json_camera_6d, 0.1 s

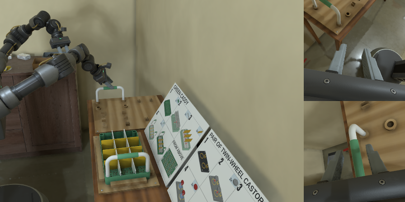R -240 -99 1739, 51 53 68, 20 70 -69, 44. L -516 -272 1775, 43 88 -20, -78 25 -57, 31. Base. Camera 1606, 3 -90 -44
{"right": {"position": [-0.240, -0.099, 1.739], "rotation": [0.837, -0.488, -0.246, 0.204, 0.696, -0.689], "gripper": 0.044}, "left": {"position": [-0.516, -0.272, 1.775], "rotation": [0.455, -0.399, -0.796, -0.780, 0.253, -0.573], "gripper": 0.031}, "base": [0.000, 0.000, 0.000]}

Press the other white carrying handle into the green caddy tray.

{"right": {"position": [-0.242, -0.078, 1.757], "rotation": [0.837, -0.489, -0.246, 0.204, 0.696, -0.689], "gripper": 0.044}, "left": {"position": [-0.516, -0.272, 1.775], "rotation": [0.455, -0.399, -0.796, -0.780, 0.254, -0.572], "gripper": 0.031}, "base": [0.000, 0.000, 0.000]}
